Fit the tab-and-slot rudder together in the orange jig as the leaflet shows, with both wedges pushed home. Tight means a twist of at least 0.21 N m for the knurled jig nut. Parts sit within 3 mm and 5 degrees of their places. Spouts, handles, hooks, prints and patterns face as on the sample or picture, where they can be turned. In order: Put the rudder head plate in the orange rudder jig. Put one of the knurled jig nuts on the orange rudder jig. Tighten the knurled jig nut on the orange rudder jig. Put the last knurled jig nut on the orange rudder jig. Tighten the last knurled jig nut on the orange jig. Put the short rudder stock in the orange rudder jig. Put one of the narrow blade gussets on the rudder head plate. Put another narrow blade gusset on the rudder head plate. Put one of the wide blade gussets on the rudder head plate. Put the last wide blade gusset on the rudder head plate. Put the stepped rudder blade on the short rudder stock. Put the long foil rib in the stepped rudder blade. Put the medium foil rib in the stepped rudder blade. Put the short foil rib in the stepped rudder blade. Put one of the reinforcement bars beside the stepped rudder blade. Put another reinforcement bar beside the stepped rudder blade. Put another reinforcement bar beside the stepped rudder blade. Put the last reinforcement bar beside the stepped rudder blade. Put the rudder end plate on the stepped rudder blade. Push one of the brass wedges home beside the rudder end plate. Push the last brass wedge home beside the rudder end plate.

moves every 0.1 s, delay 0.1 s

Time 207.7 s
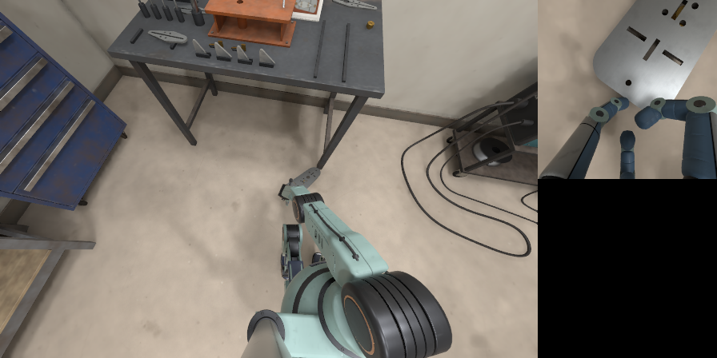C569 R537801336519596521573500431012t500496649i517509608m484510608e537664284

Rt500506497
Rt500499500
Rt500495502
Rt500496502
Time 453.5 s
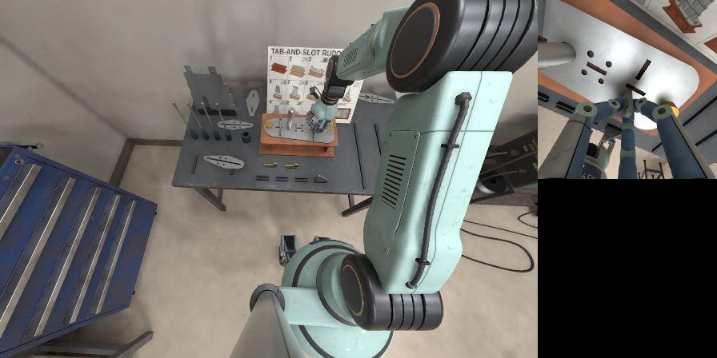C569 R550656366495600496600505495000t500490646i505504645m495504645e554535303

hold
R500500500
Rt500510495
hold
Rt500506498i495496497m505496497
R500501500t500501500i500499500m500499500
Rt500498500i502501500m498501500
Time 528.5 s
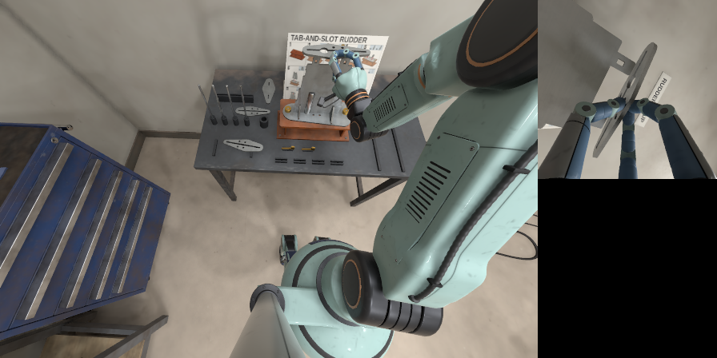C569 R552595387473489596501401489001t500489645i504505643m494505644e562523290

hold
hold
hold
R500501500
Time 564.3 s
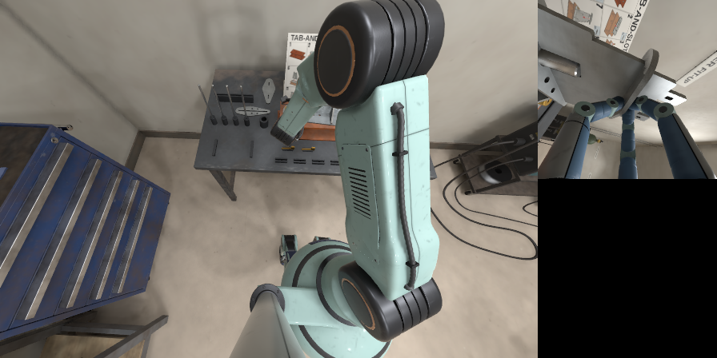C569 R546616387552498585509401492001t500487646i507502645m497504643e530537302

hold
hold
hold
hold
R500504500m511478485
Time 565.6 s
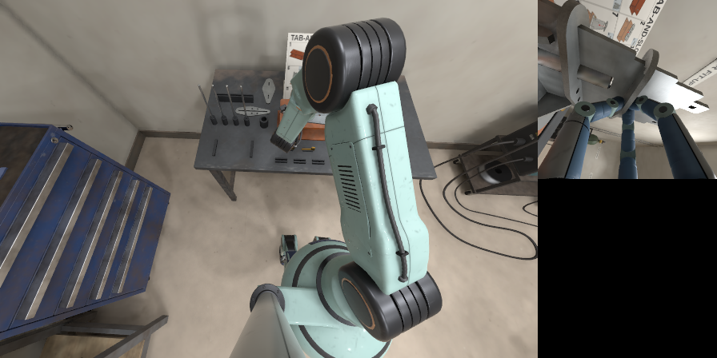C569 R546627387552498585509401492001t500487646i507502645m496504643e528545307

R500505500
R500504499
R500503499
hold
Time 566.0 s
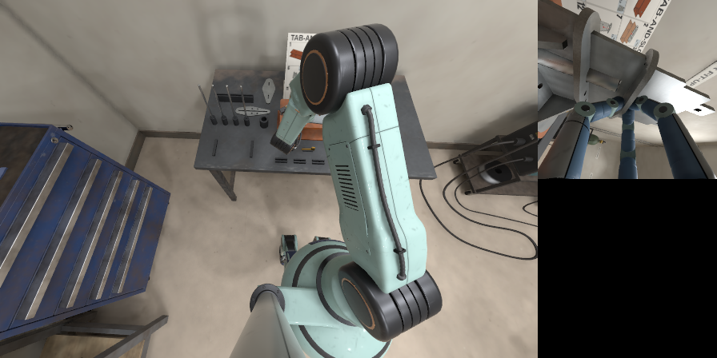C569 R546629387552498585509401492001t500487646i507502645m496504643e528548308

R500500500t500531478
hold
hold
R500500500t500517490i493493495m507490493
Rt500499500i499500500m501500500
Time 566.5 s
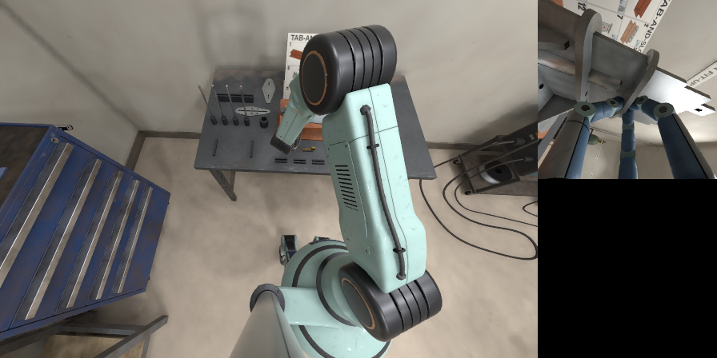C569 R546629387552498585509401492001t500487646i507502645m496504643e528548309

Rt500498500i502501500m498501500
Rt500496500i504501500m497501500
hold
hold
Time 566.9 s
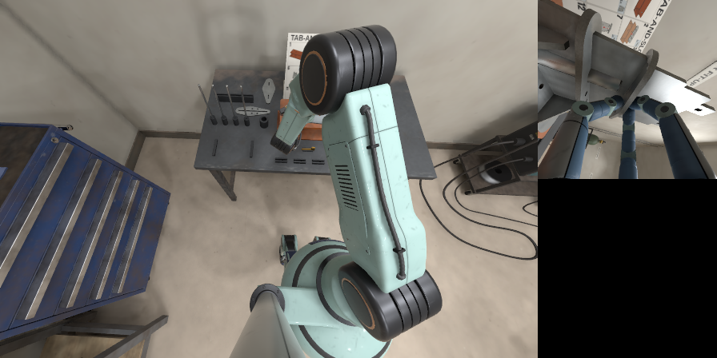C569 R546629387552498585509401492007t500484646i509504645m495505643e528548309

Rt500501500m498500500
hold
hold
hold
R495500492
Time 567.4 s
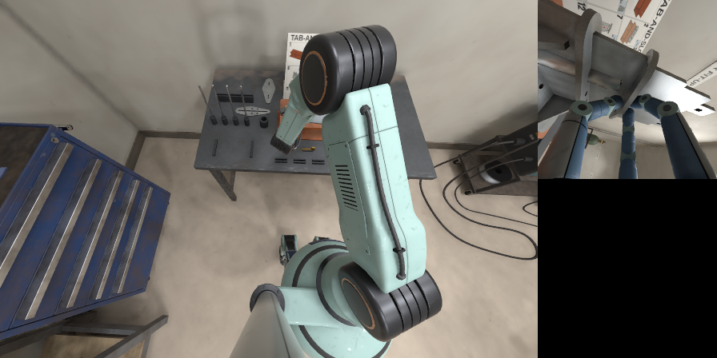C569 R546629387552498585509401492009t500484646i511504645m493506643e528548309

R490500484t500495500i506504500m493503501
R487497479t500483500i517511501m478511502
R486491478t500471500i527517501m470516503
R491473486t500464500i534521501m464520502
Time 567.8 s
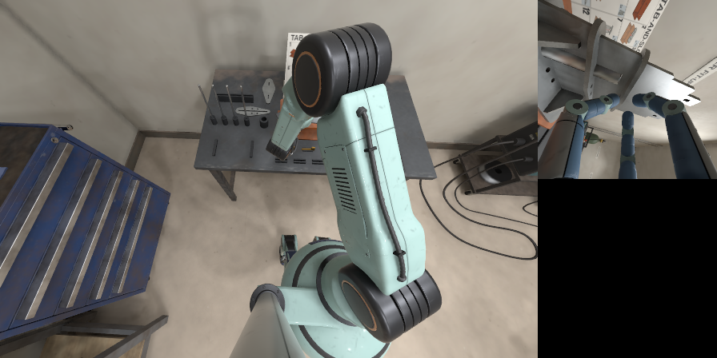C569 R542628380552498586509401492031t500474646i520510646m482511645e525547307

R497458495t500466500i532520500m468518501
R501454499
R500459500m488507500
R500471500
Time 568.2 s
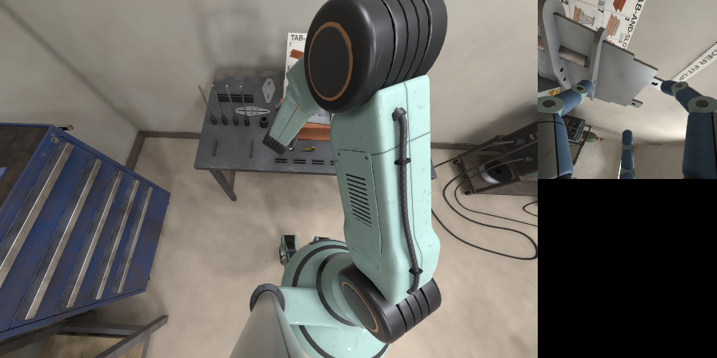C569 R540611378552498586509401492109t500437647i554531647m447531647e526534297

R500482500
R500491501
hold
R500500500
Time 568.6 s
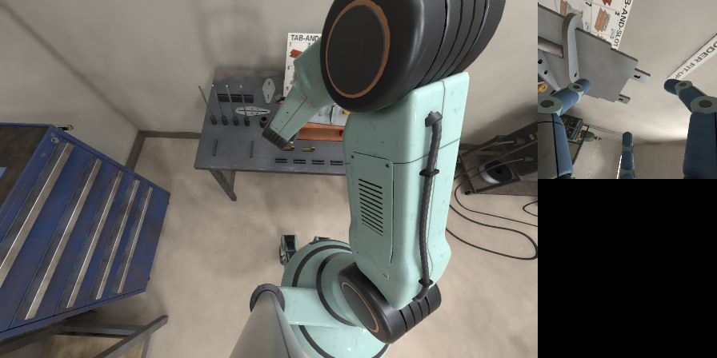C569 R540604378552498585509401492114t500435647i556532646m444533647e529528292

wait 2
B500501500
B501503500
B501506500
B501509500
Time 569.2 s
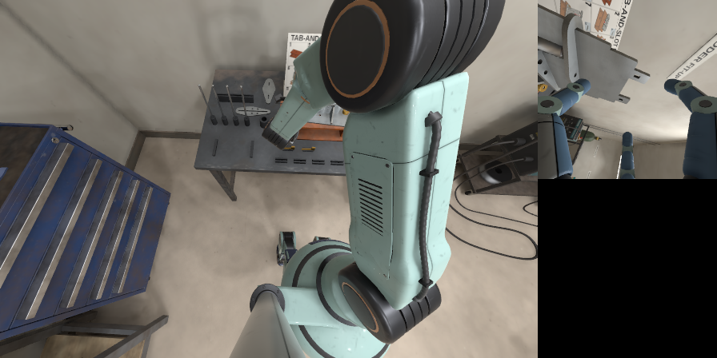C569 R540604378552498585509401492114t500435647i556532646m444533647e529528292

B502511500
B502514500
B502516500
B503518500
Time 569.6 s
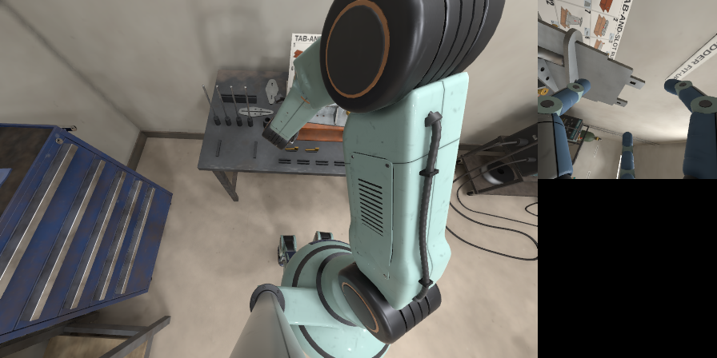C569 R540604378552498585509401492114t500435647i556532646m444533647e529528292

B503520500
B503522500
B504524500
B504527500
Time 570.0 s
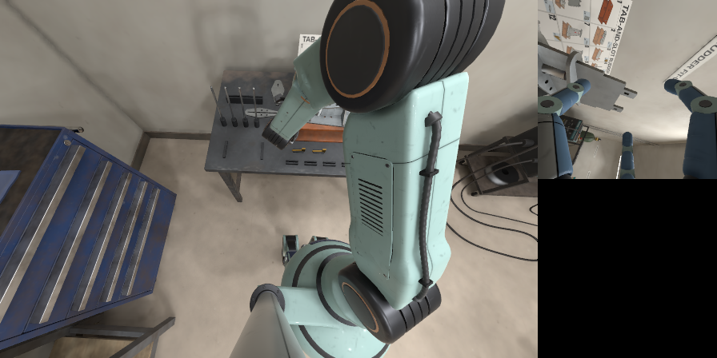C569 R540604378552498585509401492114t500435647i556532646m444533647e529528292

B504528500
B505530500
B505531500
B505533500
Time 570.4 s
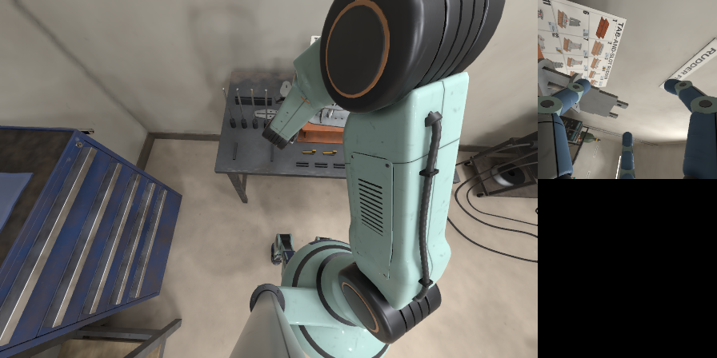C569 R540604378552498585508401492114t500435647i556532646m444533647e529528292

B505534499
B506536499
B506537500
B506538500
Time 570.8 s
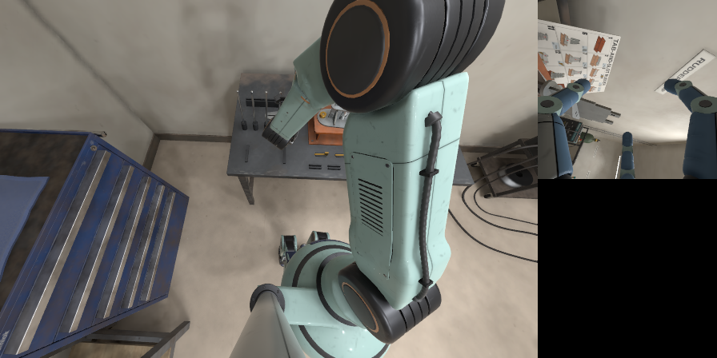C569 R540604378552498585508401492114t500435647i556532646m444533647e529528292

B506539500
B506539500
B506539500
B506539500
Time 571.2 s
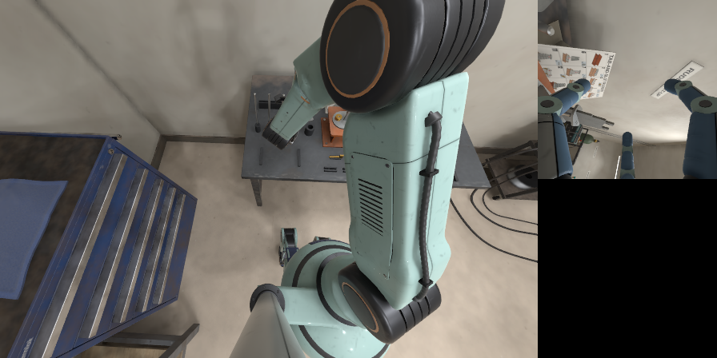C569 R540604378552498585509401492114t500435647i556532646m444533647e529528292

B506540500
B506540500
B506540500
B506540500
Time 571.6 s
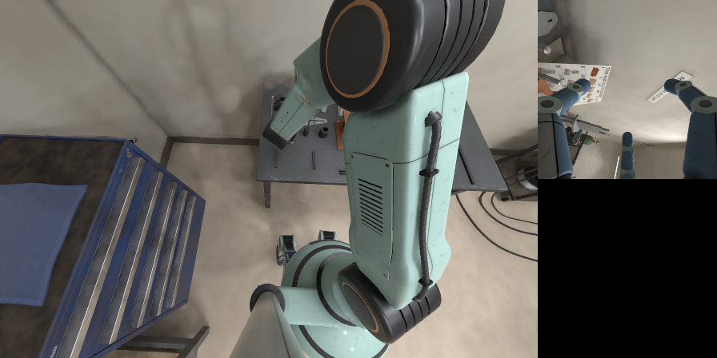C569 R540604378552498585508401492114t500435647i556532646m444533647e529528292

B506539500
B506538500
B506537500
B506537499
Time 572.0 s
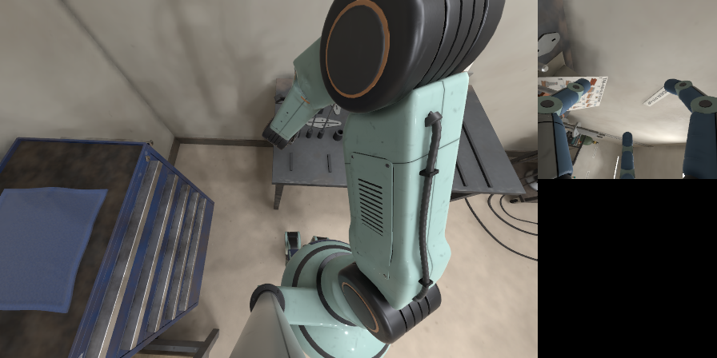C569 R540604378552498585508401492114t500435647i556532646m444533647e529528292

B506536499
B506535500
B505534500
B505532500
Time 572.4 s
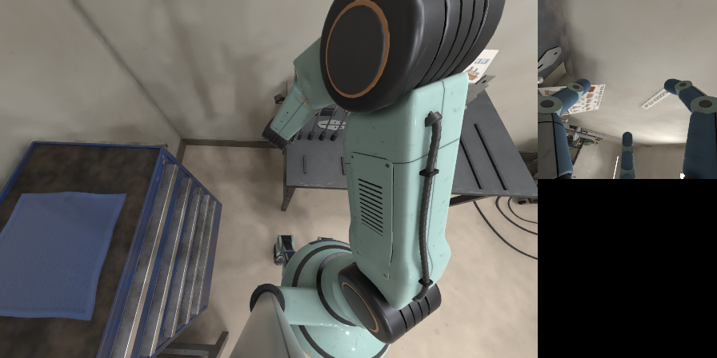C569 R540604378552498585508401492114t500435647i556532646m444533647e529528292

B505530500
B504529500
B504527500
B504525500
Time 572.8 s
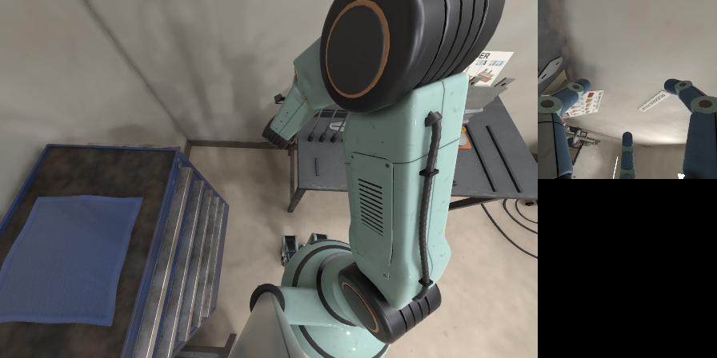C569 R540605378552498585508401492114t500435647i556532646m444533647e529528292

B504523500
B503520500
B503518500
B502516500
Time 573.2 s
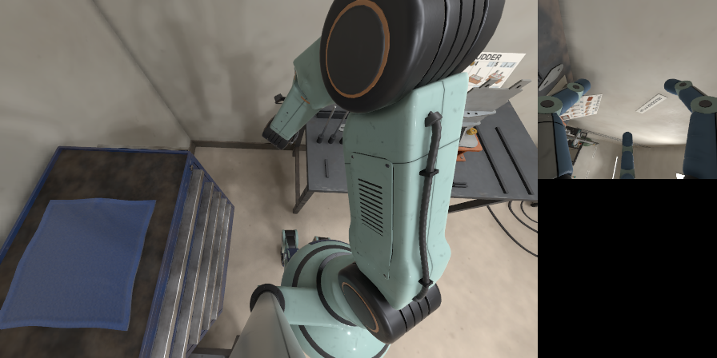C569 R540604378552498585508401492114t500435647i556532646m444533647e529528292

B502514500
B502512500
B501509500
B501506500
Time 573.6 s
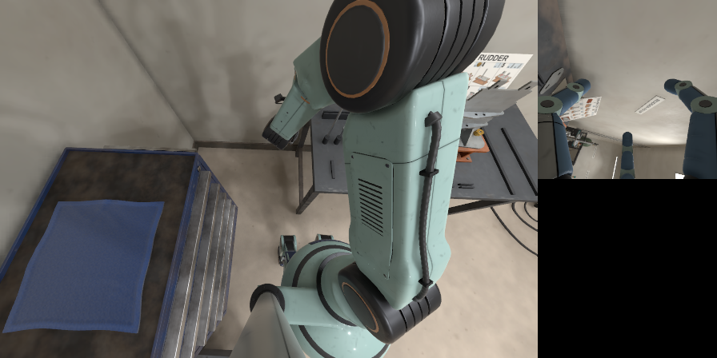C569 R540604378552498585508401492114t500435647i556532646m444533647e529528292

B501504500
hold
hold
hold
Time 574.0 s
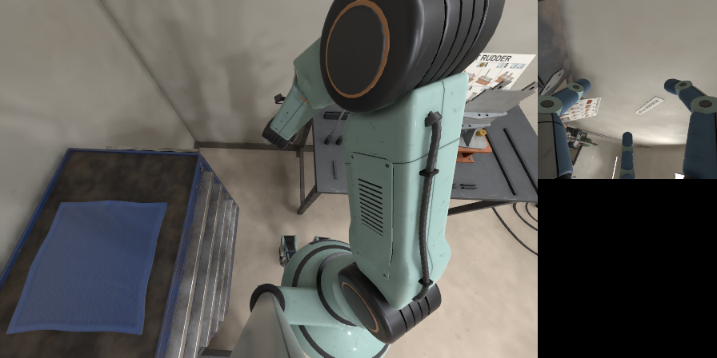C569 R540604378552498585508401492114t500435647i556532646m444533647e529528292

R505503503500501504500
R510508507500502509500
R517514513501504517500
R524520518501506524500
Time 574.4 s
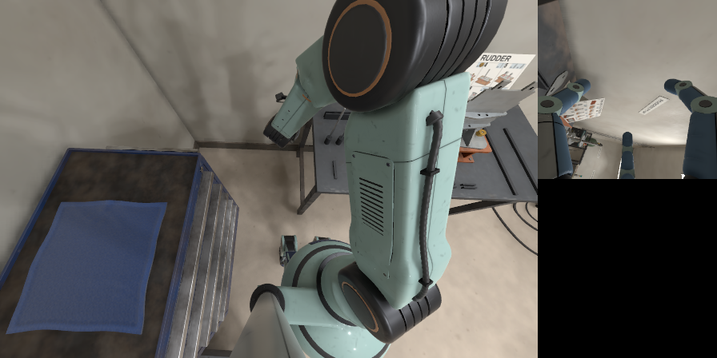C569 R542606379553501585515401492114t500435647i556532646m444533647e530528292

R531525522502508529500
R535527525502511532500
R536529526502514532500
R535529526503515531500
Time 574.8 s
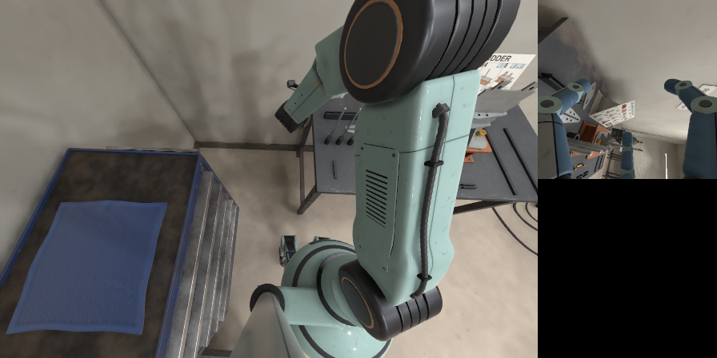C569 R555617389559522578552416485114t500435647i556533646m444533647e536530296

R535529526503517531500
R536528524503519530500
R538529519504520528500
R538530512504521527500
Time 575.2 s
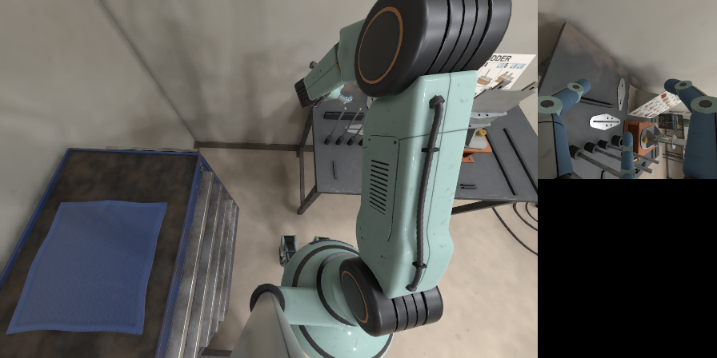C569 R571631399562547563577448464114t500435647i556533646m444533647e544535303

R539532505503524526500
R540533499502525524500
R540534497502526522500
R541533496502528521500
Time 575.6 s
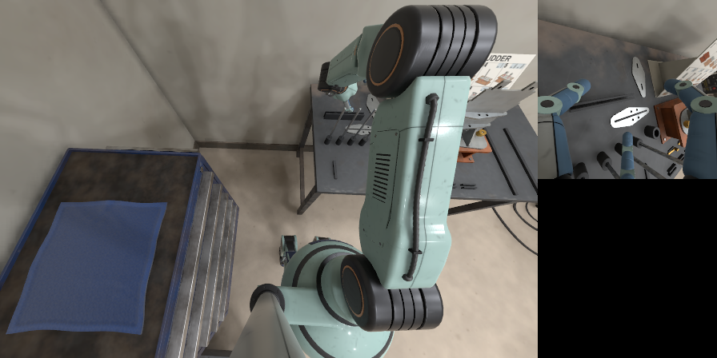C569 R588645402559568544573480435114t500435647i556533646m444533647e553543310

R538531496502527518500
R534529496501525515500
R528525497500522512500
R521521498500517508500
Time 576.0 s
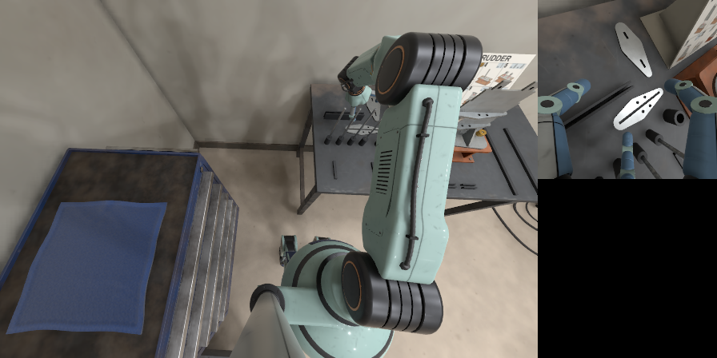C569 R605659399552582524544498410114t500435647i556533646m444533647e563555316

R512518498500510504500
R505516499500504502500
R501510500
R500503500
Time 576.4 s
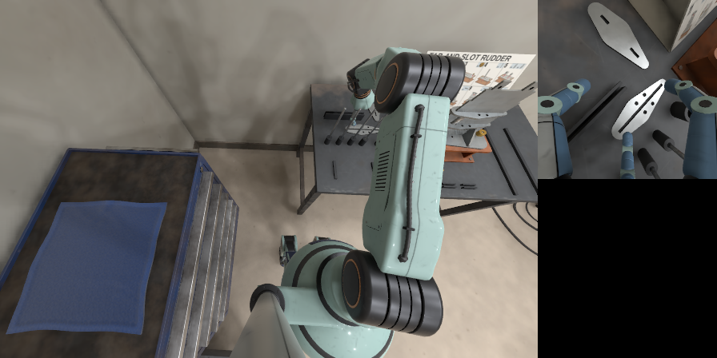C569 R611668398548587515528501404114t500435647i556533646m444533647e568563319

hold
hold
R500506501
R499512502
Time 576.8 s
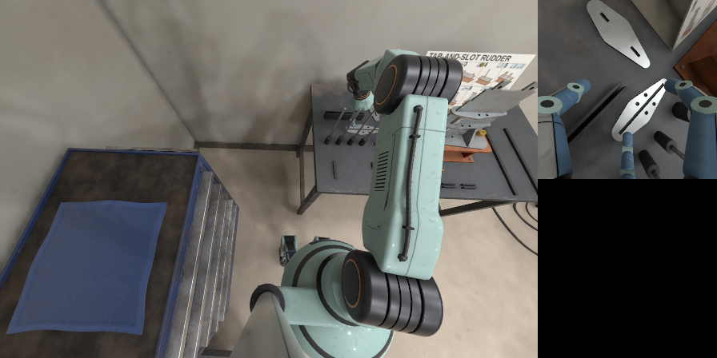C569 R611669399548587515528501404114t500435647i556533646m444533647e568564319

R499513502
R499510502
hold
R500502500
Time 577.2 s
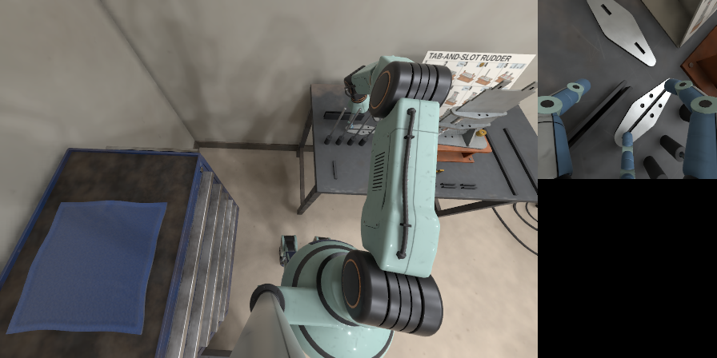C569 R610674399548587515528501404114t500435647i556533646m444533647e568568320

hold
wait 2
R500502500
R500504500
R500506500500499499500
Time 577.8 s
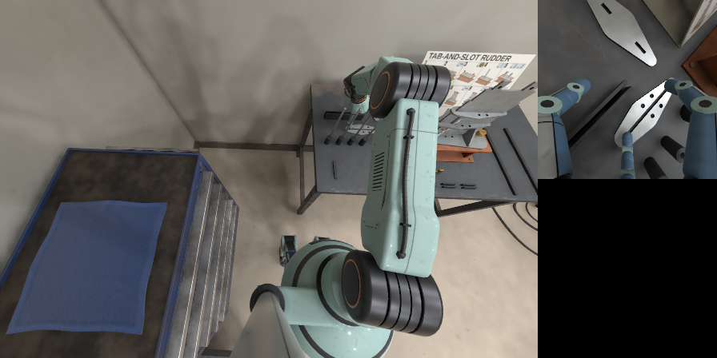C569 R610674399548587515528501404114t500435647i556533646m444533647e568568321

R500500500500500500500
R501499500
Rm498500500
hold
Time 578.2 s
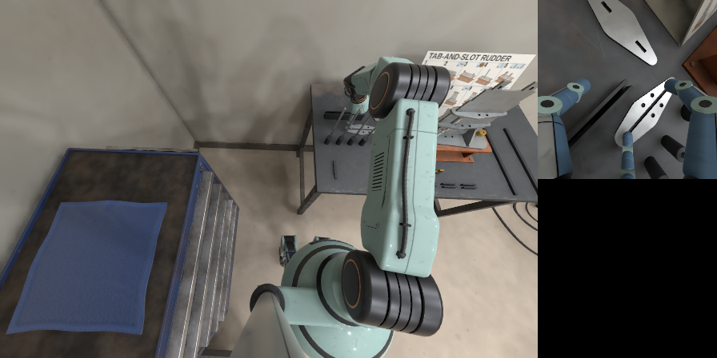C569 R610674399547587515528501404114t500435647i556533646m444533647e568569320

hold
hold
R494501500500499499500
R488501499
R485502499
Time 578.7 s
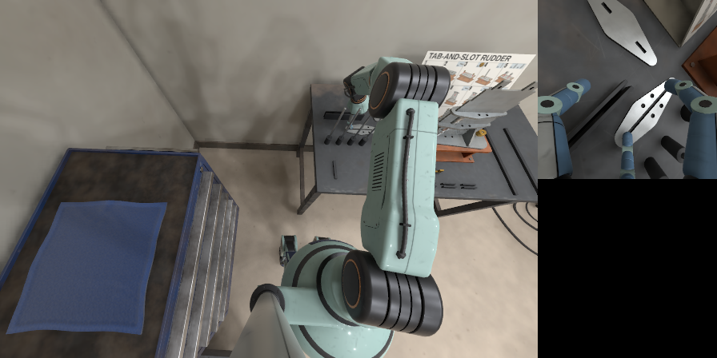C569 R609674399548586515529501404114t500435647i556533646m445533647e567568321

R484502499
R482501500501499500500
R482501500501498500500m495500499
R481501501500497500500m494500499
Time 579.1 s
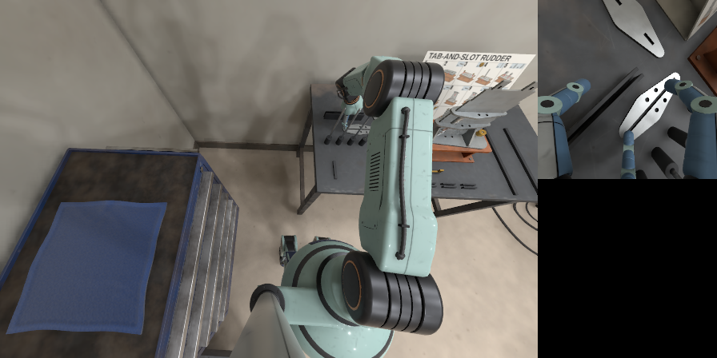C569 R603675399548586516530501405112t500435647i556533646m448533647e564567321

R481501501500495500500m493500499
R482501502500494500500
R481500502500493500500m499500500
R480500502500491500500m502500500
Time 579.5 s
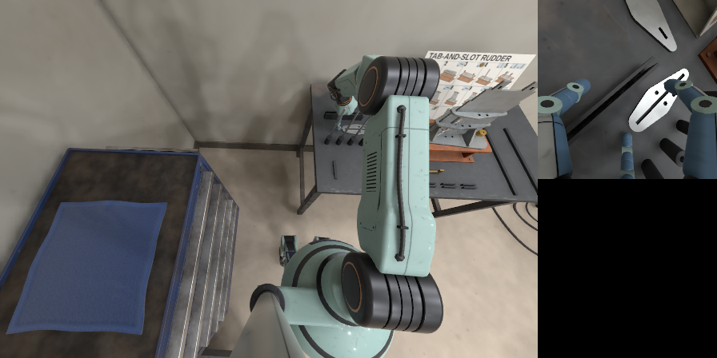C569 R594675399547586519536501407115t500435647i556533646m442532646e560565320

R480500502500489500500
R481500501500488500500
R483500502500489500500
R488500502500492500500
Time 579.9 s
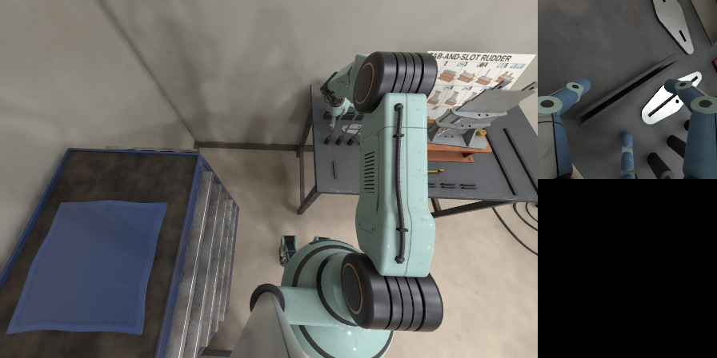C569 R586675400544586526550501414114t500435647i556533646m443533646e556562319

R492500501500495501500
R496500500
hold
R500500500
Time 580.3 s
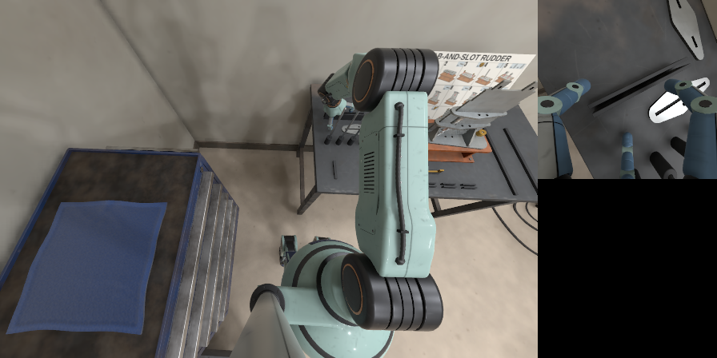C569 R582675401541586530557501418114t500435647i556533646m443533646e555561319

hold
R500498500
R501490500
R506481500500502500500
R525481499500510500500
